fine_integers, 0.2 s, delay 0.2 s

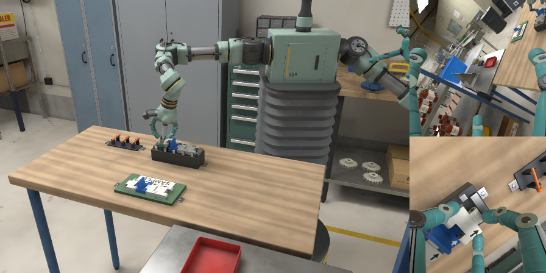R 325 -589 986, -11 -26 -96, -98 -11 14, 43, tips 0 -37 147, 13 8 141, -32 19 147. L 377 219 1321, 49 -86 -12, -83 -42 -37, 142, tips 0 82 147, 71 -41 147, -71 -41 147. Base. Camera 1535 -383 1571, -90 -2 -43, -2 100 -1
32536,-58892,98567,21569,-18893,1308,4330,0,-3685,14668,1323,781,14111,-3154,1884,14676,37654,21901,132079,15629,-13552,17343,14210,0,8202,14656,7110,-4105,14652,-7109,-4104,14653,0,0,0

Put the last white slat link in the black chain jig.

32655,-58888,97656,21573,-18886,1308,2809,100,-2270,14270,1337,784,14106,-1845,-37,14042,37677,21898,132072,15619,-13548,17356,14210,0,8202,14656,7110,-4105,14652,-7110,-4105,14652,-12,7,0
